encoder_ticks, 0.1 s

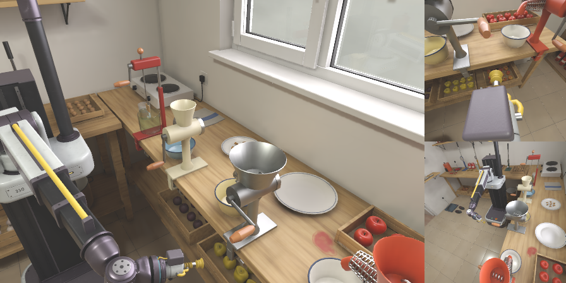R joints -11 81 95 113 80 -64 -106, 766 309 1029, 24 94 -22, 96 -20 21, 40. Torso joints 674. Camera 1165 73 1669, -70 48 -53, 56 83 -1
1926,2974,95,113,2959,1323,841,40,674

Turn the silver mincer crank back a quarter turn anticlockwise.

1939,2987,83,101,2886,1380,885,40,674
